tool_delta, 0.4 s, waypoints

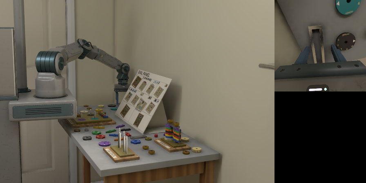R -88 490 2338, 0 100 0, -98 0 -22, 62. Base. Camera 513, 0 18 98, 100 -1 0

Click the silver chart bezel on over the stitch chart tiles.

R500500506500500500500 B500500500
